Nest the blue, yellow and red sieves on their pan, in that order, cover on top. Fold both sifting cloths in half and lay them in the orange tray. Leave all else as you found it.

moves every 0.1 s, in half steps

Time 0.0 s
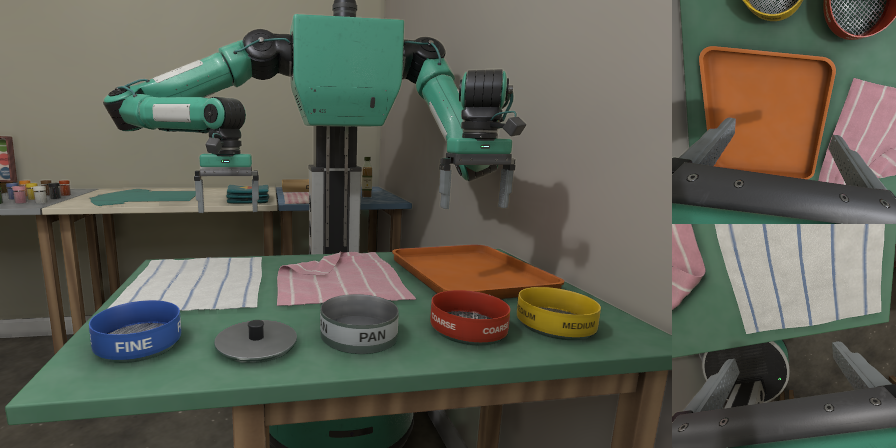C512 R438543496500600500401500485110e361483549 L567532458500600500401500485110e592513540

R502498502 L502498502
B501496502
B505486507
B510472513
B515459518
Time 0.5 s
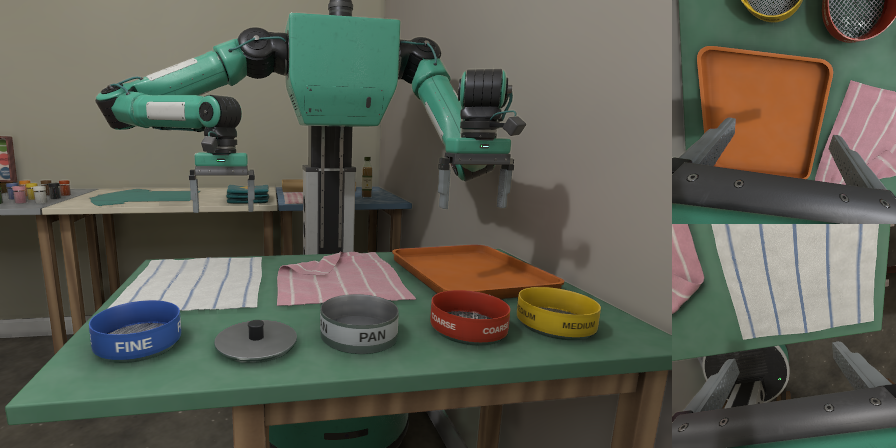C512 R436542493500600500401500483110e357483544 L566532457500600500401500483110e588513538

B518449522
B521444525
B521443526
B520447525
B517453522
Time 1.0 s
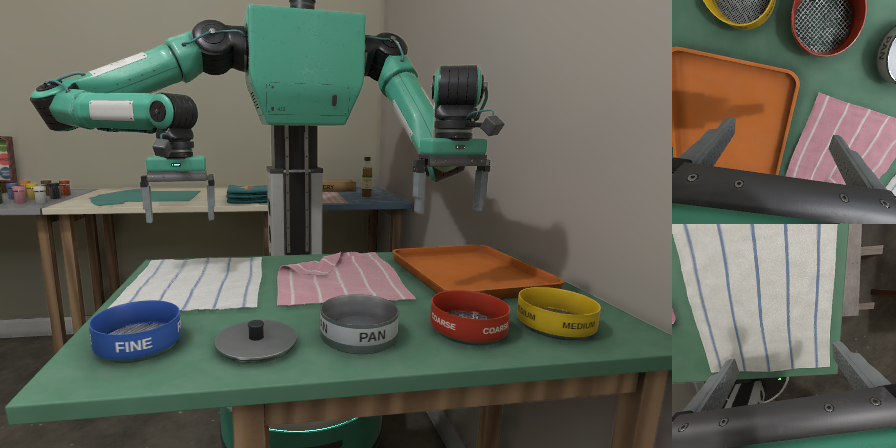C512 R418543469501600500404501473110e338483516 L550532446500600500403500474110e569513531

B513463517
B508476511
hold
hold
hold
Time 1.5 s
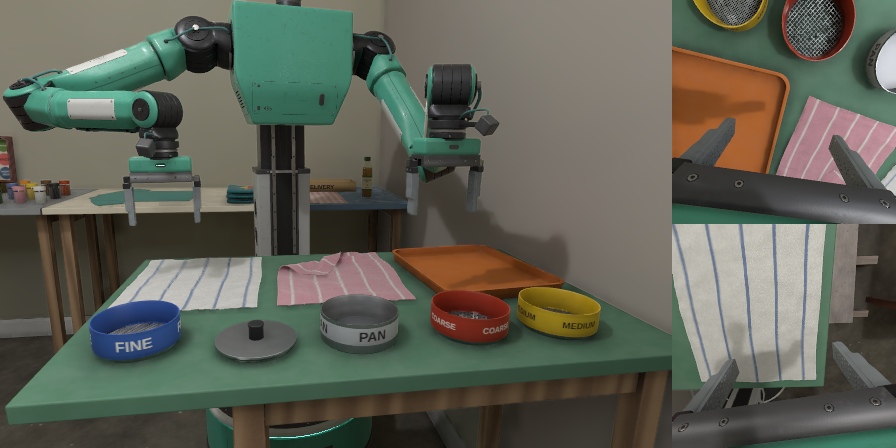C512 R415543463500600500404500471110e331483504 L548532443500600500404500471110e562513528

hold
hold
hold
hold
hold
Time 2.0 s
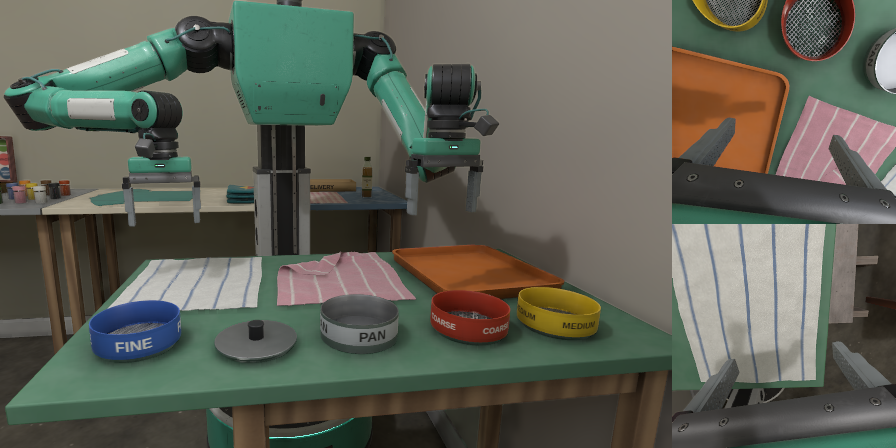C512 R414543463501600500404501471110e331483504 L547532443500600501404500471110e561513528

hold
hold
hold
R503500478500510500500 L509502498500510500500
R504502452500522500483 L517504496500522500500
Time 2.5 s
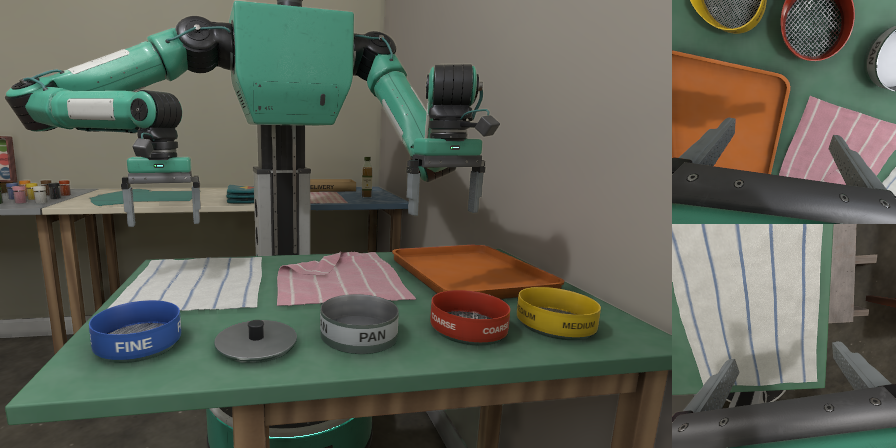C512 R415543459501600500403501476110e332484504 L548532443500600501403500476110e562513528

R509504428500532500500 L526506491500532500500
R509506418500536502463 L531508490500536500490
R508506414500538502500 L531508490498538500500
R509506412498538500487 L530510492498540500490
R509506412498540500500 L531510490500540500500
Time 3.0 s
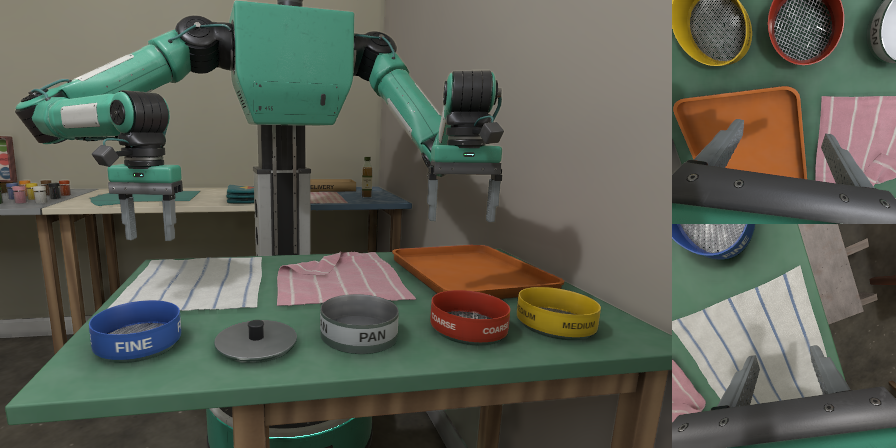C512 R417546437500600501400500509060e342491496 L556535440501600500401501511091e569509528

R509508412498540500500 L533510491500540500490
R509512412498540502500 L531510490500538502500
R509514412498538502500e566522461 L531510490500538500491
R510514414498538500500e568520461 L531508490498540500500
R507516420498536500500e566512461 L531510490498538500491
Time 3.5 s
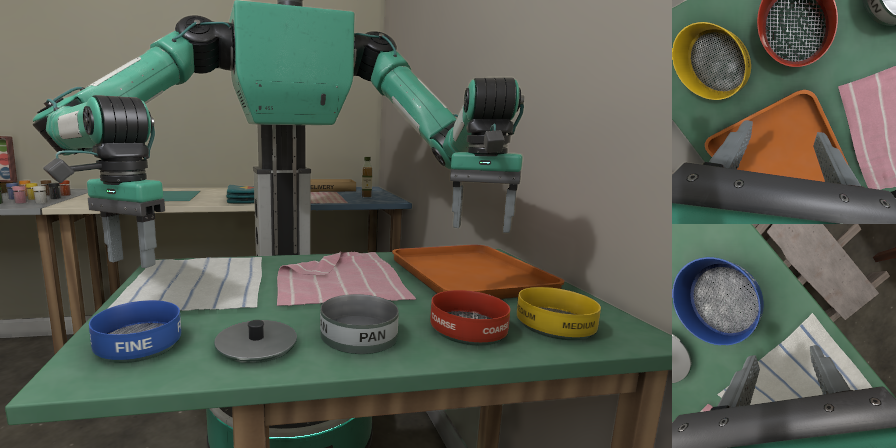C512 R419549413501600501410500544060e357496486 L564538436500600500411500546064e574504527

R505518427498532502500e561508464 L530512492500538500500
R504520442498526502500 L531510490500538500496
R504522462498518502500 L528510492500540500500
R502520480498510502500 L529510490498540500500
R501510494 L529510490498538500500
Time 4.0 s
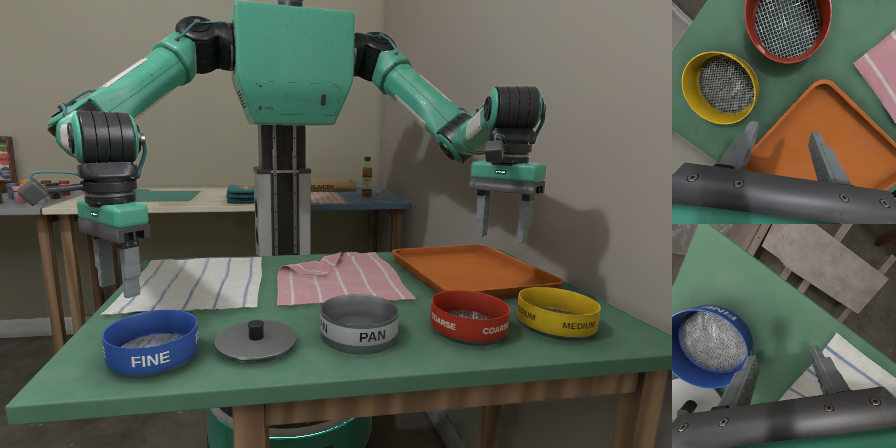C512 R421555401500600500419500559060e369497480 L572542433500600500433500574059e578500526

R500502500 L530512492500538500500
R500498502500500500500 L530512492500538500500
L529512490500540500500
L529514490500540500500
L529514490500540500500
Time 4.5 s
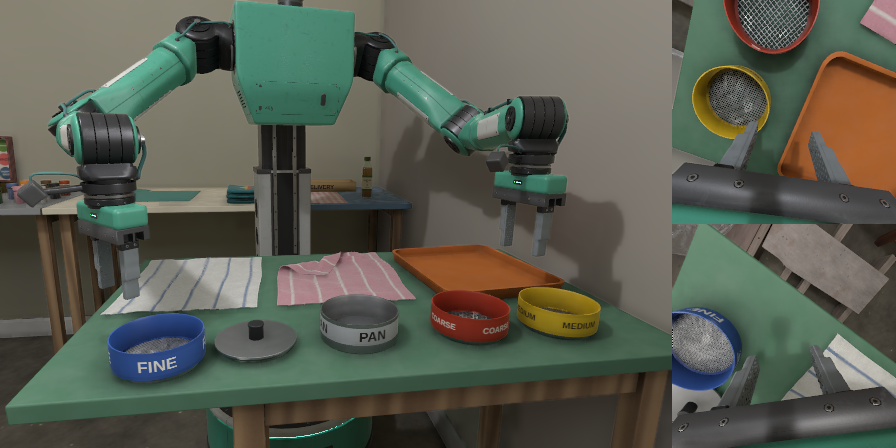C512 R421555401500600500420500559060e369497479 L580546430500600500464500593059e580495523

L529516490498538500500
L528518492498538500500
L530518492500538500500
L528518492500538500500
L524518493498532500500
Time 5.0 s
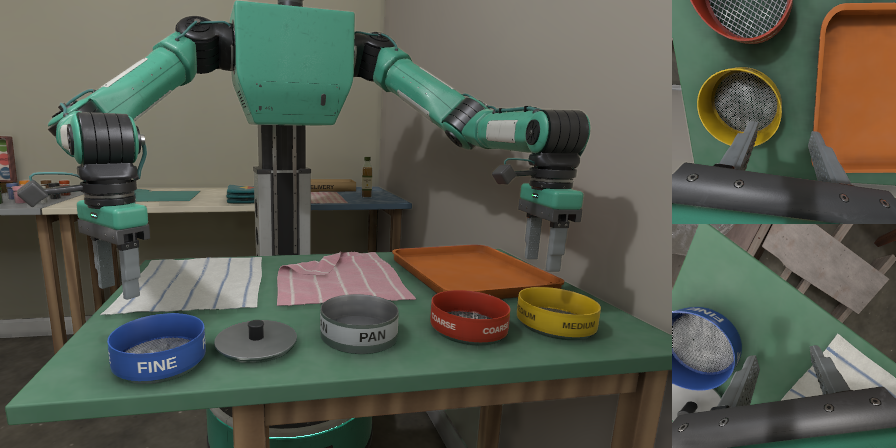C512 R421555401500600500419500559060e369497479 L587551426499600500498500600059e580491520

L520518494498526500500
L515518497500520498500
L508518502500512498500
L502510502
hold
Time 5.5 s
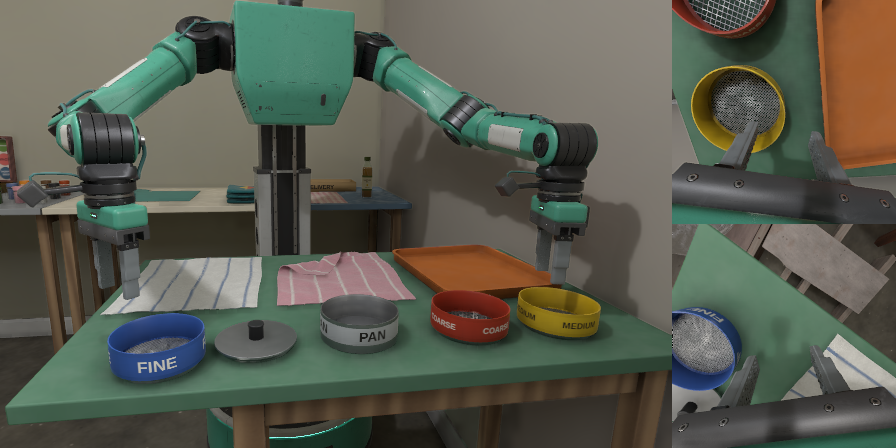C512 R420555401500600500419500559060e369497479 L590556425500600500511500599059e578490518

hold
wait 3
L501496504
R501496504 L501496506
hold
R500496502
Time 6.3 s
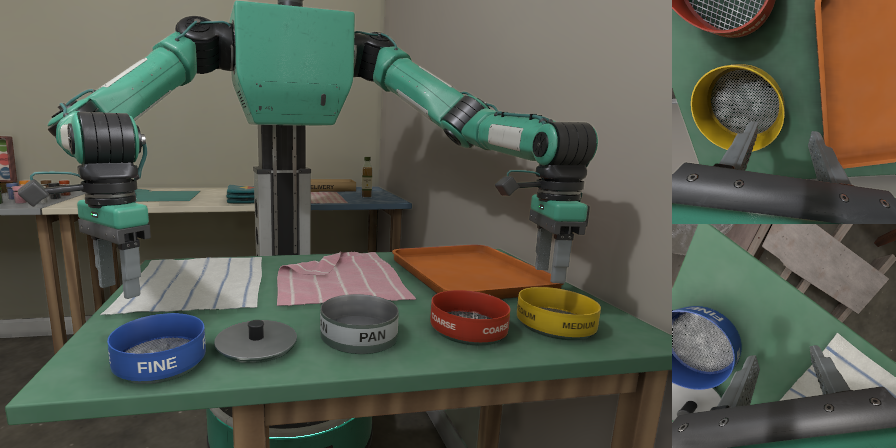C512 R421555401500600500419500559060e369497480 L590555426500600500510500599059e578490518

hold
hold
R515492489
R530486474
R543486462
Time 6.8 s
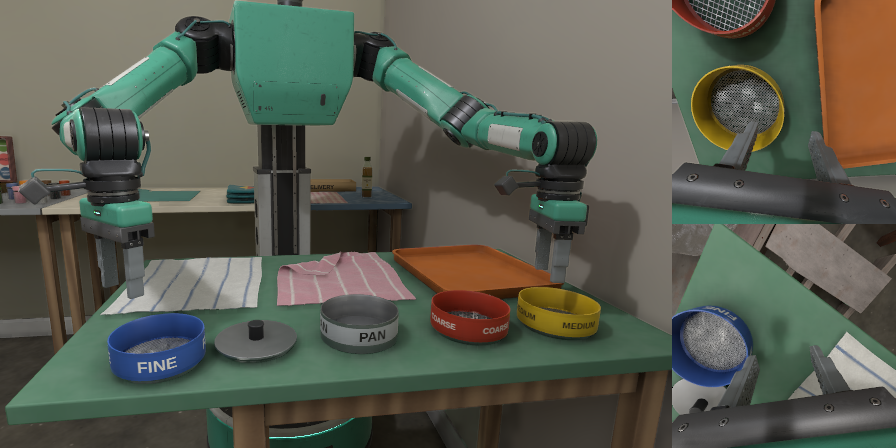C512 R424554397500600500419500559060e373496477 L590555426500600500510500599059e578490518

R546494459
R540504464
R530514474
R515518487
R507516495
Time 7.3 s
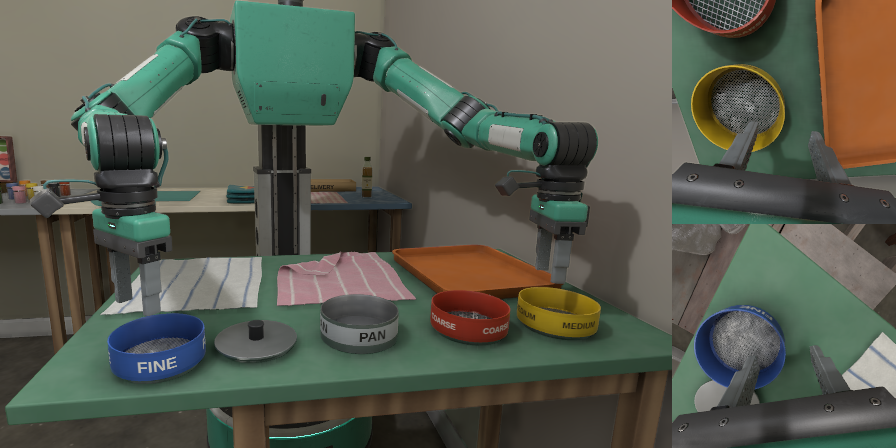C512 R433557389500600501420499559060e386494471 L590555425500600500510500599059e578490518

hold
hold
hold
R496514499500500500481
R495530497500500500466
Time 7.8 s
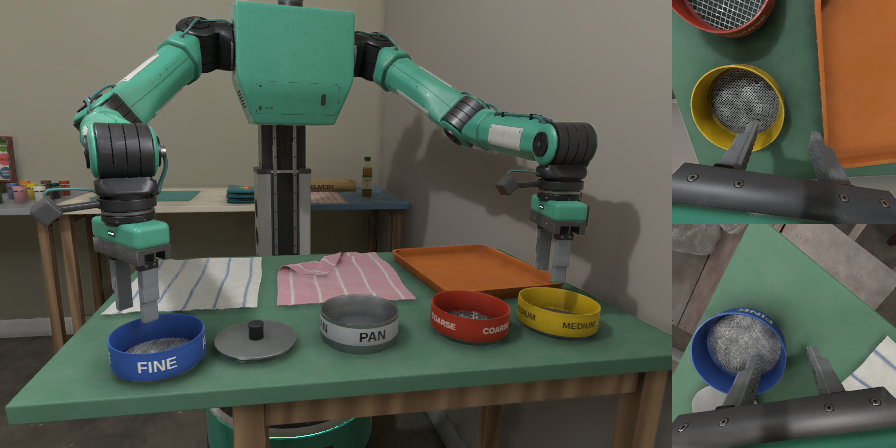C512 R432560389500600500419499559043e387494471 L590555426500600500510500599059e578490518

R496534499
R498528502
R499514504
hold
R500498502
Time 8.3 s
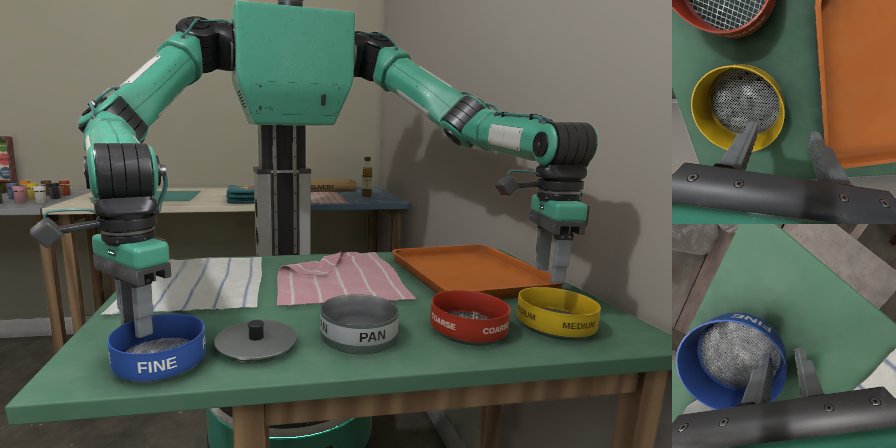C512 R432565389500600500419499559026e389496471 L590555426500600500510500599059e578490518

R500498502
R500498502498500500474
hold
R499496504500500500500
hold
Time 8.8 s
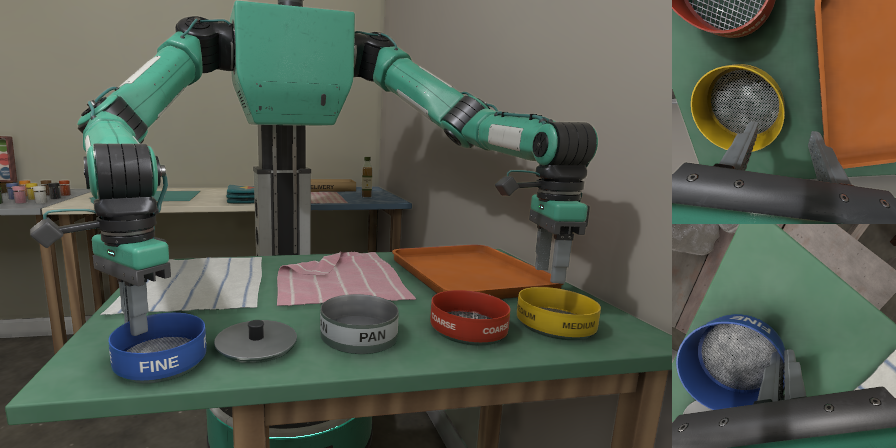C512 R432565389500600500419500559003e389496471 L590555426500600500510500599059e578490518

R500492502
R502474502
R505452503e501492496
R529442510e509494494 L499496504
R555444520
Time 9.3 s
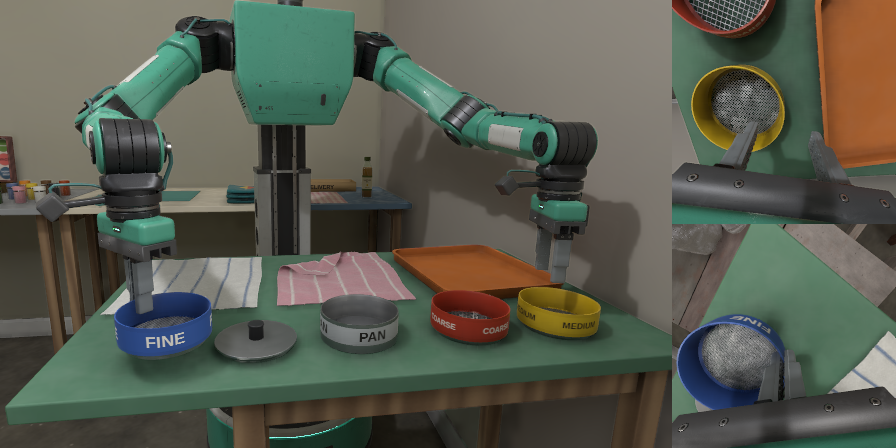C512 R436556390500600500419500559003e388495471 L590555426500600500510500599059e578490518

R580452525
R592462530
R600470532
R598476531e561502493
R599482533e566504496
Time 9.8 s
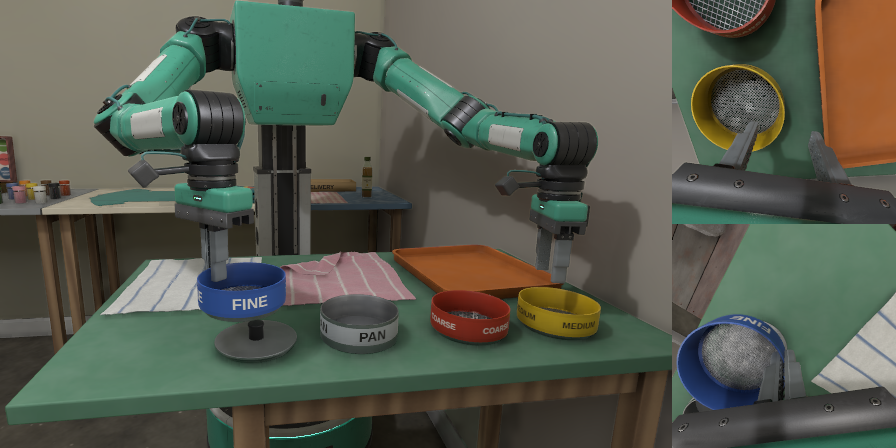C512 R460548397499600500419499559003e398495469 L590555425500600500510500599059e578490518

R599486533e568502496
R598488531e572498497
R598492531e574496499
R594498530498500498500e573496501
R588502529e573496503
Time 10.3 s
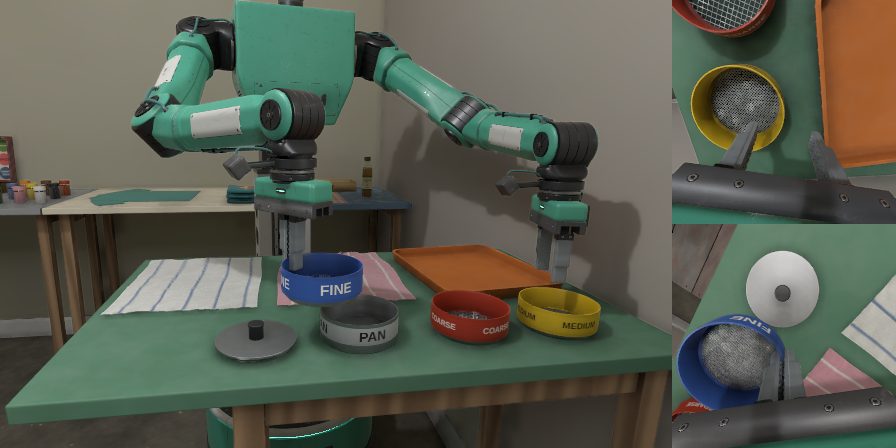C512 R486547405500600500419500559003e415495469 L590555426500600500510500599059e578490518

R572506526
R559510521
R536514514
R519514508
R507508506
